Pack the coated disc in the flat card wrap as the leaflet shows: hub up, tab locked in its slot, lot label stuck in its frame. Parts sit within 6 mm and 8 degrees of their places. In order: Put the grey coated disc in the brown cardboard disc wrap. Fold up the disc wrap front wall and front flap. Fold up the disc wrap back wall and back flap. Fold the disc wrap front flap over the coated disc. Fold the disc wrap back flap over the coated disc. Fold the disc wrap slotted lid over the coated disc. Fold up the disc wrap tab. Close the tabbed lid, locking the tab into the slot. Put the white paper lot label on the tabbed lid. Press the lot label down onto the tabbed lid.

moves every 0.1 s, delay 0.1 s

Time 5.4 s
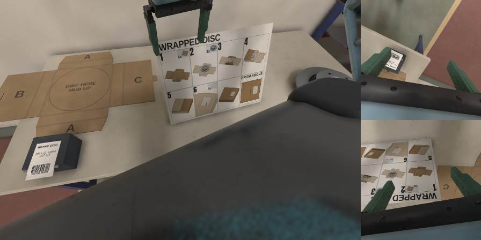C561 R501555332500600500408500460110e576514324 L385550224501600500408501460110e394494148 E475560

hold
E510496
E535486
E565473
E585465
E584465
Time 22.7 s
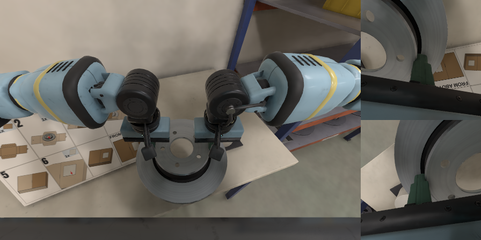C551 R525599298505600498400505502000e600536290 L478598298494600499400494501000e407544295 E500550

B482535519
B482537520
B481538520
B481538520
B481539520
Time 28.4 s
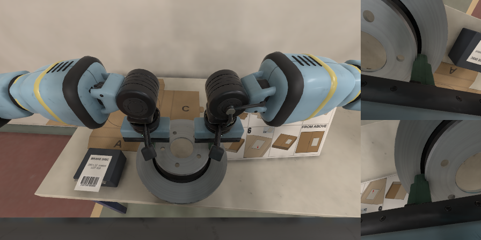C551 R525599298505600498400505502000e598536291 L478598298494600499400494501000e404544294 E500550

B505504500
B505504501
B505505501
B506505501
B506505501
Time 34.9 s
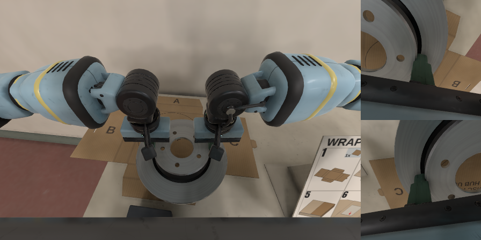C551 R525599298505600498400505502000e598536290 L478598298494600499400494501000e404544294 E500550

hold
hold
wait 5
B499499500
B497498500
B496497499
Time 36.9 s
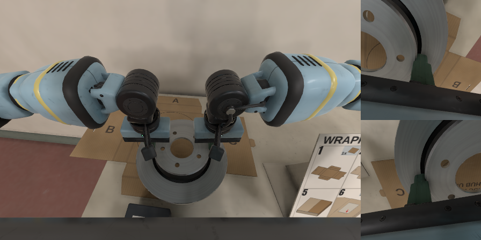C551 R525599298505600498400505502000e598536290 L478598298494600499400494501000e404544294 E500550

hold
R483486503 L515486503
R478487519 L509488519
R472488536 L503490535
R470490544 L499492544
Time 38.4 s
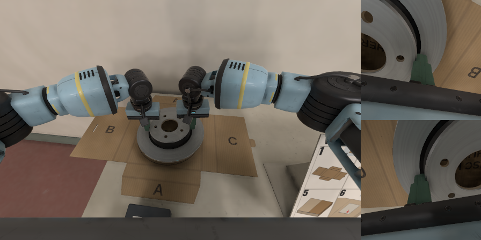C551 R513620335505600498400505502000e576549297 L467620335496600499400496500000e406556293 E500550

L518488502
R481482497
hold
hold
hold
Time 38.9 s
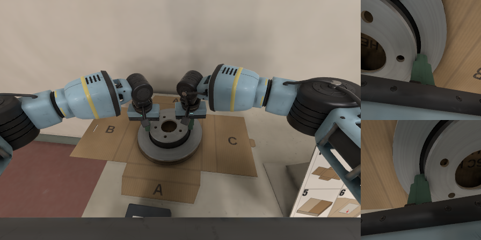C551 R512624338506600499400506502000e573552297 L467624338495600499400495500000e407558293 E500550

R480486497 L519486498
R478491495 L519490497
R477495495 L519494496
R477495496 L520495497
R477492497 L520497498
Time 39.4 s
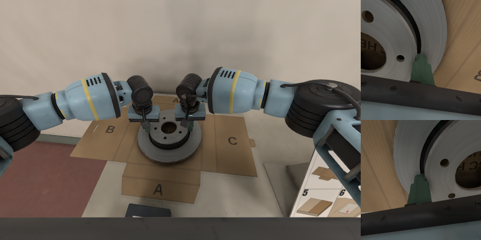C551 R512627337506600499400506502000e572553297 L466626338495600500400495500000e407559293 E500550

R477492497 L520500498500502495500
R477494497 L520502498
hold
hold
R486494497 L510502498
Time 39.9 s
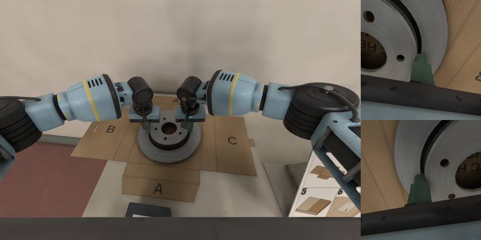C551 R512628339505600499400505502000e572555298 L466627339496600500400496500000e407560294 E500550

R495493496 L502501497
R503486492 L493494493
R511478486 L486484487
R517473483 L482474484
R515473482 L485473483
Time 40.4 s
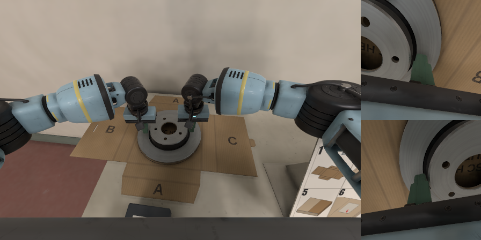C551 R514623335500600500400500501000e579552297 L464624335500600500400500502000e401559291 E500550

R509483489 L491482489
R503494496
R501499500
hold
L500498500
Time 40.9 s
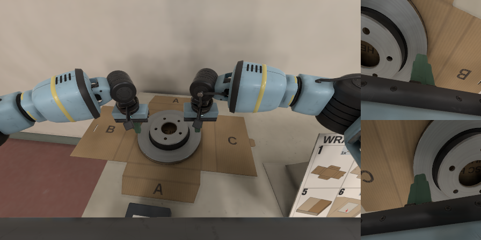C551 R518616330500600500400500501000e586548296 L459617330500600500400500502000e395556289 E500550

hold
L500498500
R499498501 L499498500
hold
hold
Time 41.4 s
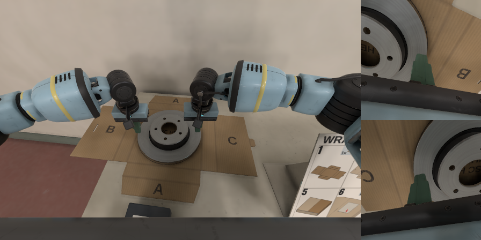C551 R518616330500600500400500501000e586548296 L459617330500600500400500502000e395555289 E500550

hold
Re499492501
R500500500e497481502 Le500496501
Re496474501
Re492471501
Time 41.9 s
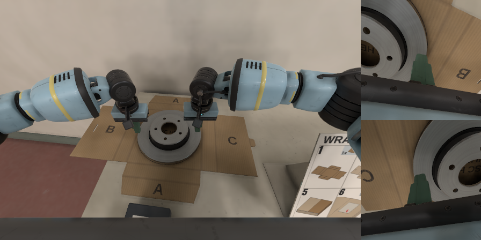C551 R518616330500600500400500501000e585544296 L459616330500600500400500502000e395555289 E500550

Re491471500 L500500500
Re489473500
Re488473499
Re487474498
Re486474497
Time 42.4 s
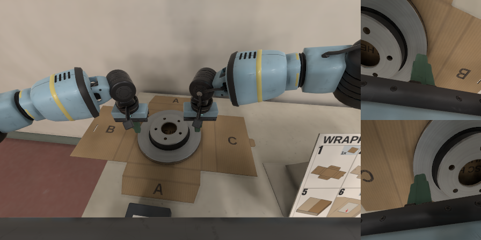C551 R518616330500600500400500501000e580529296 L459616330500600500400500502000e395554289 E500550

Re486478497
R500500500
hold
hold
hold
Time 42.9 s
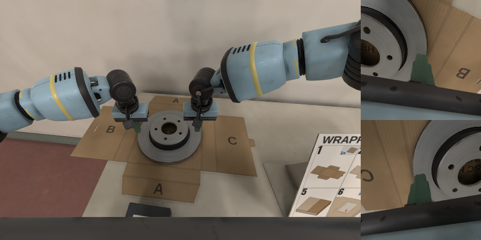C551 R518616330500600500400500501000e574522296 L459617331500600500400500502000e395554289 E500550

hold
R503505479500501500500e512503499 L493504483500501500500
R505510459500503500500e517499497 L485509466500503500500
R506512450500504500500e516500497 L482511458500503500500
R505510451501503500500e515504498 L482509459501503500500
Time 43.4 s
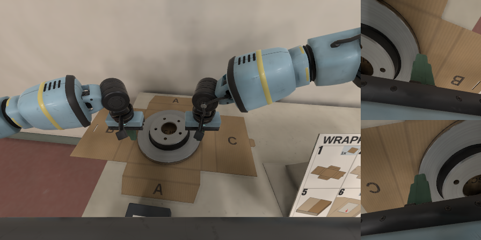C551 R519619319500600500400500504000e578522295 L455619321500600500400500504000e389555285 E500550

R505512451500503500500e512502498 L482511458500504500500
R505511452500503500500e505500499 L483511459500504500500
R505510453500503500500e506507500 L483509461500503500500
R507516451499504500500e507517502 L482516459498503501500
R505513462 L488514472500502500500
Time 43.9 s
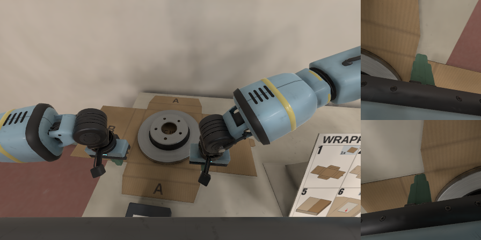C551 R522626292500600501401500510000e584524295 L445625299500600500401500510000e375557273 E500550

R504520470499502500500 L493520481499502500500
R501519484 L496518491
R500515496e499519503 L498513498500500500500
R500513500e505520502 L500510500
R501510500e506517501 L500508500
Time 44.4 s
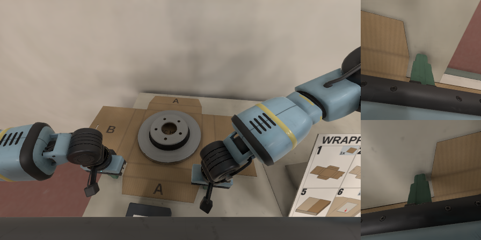C551 R523634281500600500401500513000e583532296 L442634291500600500401500512000e371560267 E500550

R500505502 L501505501
hold
hold
R495504501 L505504498
R490504500 L510503496
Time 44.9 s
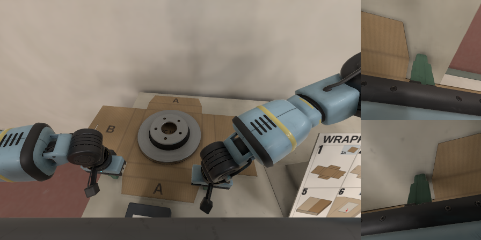C551 R523634281500600500401500513000e585536296 L442634292500600500401500512000e371561267 E500550

R485503500 L515503495
R484503501 L515502496
R489500502 L511499498
R491495502 L509494499
R492488504 L509487501
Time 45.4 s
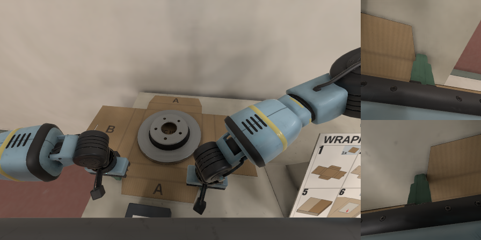C551 R520634281503600499401503513000e581536297 L445633290497600500401497512000e374562269 E500550

R492482506 L510481503
R492479510 L510479507
R492479514 L511479511e502488506
R493481519 L511480516
R493484522 L512484519
